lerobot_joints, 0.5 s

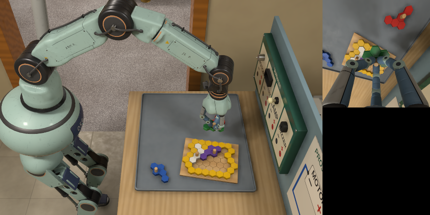R joints 7 43 72 2 58 -3, 601 -69 943, 1 1 -100, 100 -8 1, 6, tips 0 -11 146, 9 5 146, -10 6 146. Torso joints 287. Base. Camera 484 -912 1898, -6 69 -72, 100 8 -1
{"j1.pos": 6.6, "j2.pos": 43.0, "j3.pos": 71.8, "j4.pos": 1.7, "j5.pos": 57.6, "j6.pos": -3.0, "grip.pos": 4, "thumb_x.pos": 0.0, "thumb_y.pos": -10.7, "thumb_z.pos": 145.8, "index_x.pos": 9.2, "index_y.pos": 5.0, "index_z.pos": 146.3, "middle_x.pos": -10.5, "middle_y.pos": 6.0, "middle_z.pos": 146.1, "t1.pos": 287.0, "forward.pos": 0.0, "left.pos": 0.0, "turn_left.pos": 0.0}

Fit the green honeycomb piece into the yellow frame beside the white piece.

{"j1.pos": 17.1, "j2.pos": 44.6, "j3.pos": 75.7, "j4.pos": 3.0, "j5.pos": 52.2, "j6.pos": -11.4, "grip.pos": 0, "thumb_x.pos": 0.0, "thumb_y.pos": 1.0, "thumb_z.pos": 139.2, "index_x.pos": -6.8, "index_y.pos": -4.1, "index_z.pos": 135.6, "middle_x.pos": 5.5, "middle_y.pos": -3.3, "middle_z.pos": 136.0, "t1.pos": 287.0, "forward.pos": 0.0, "left.pos": 0.0, "turn_left.pos": 0.0}
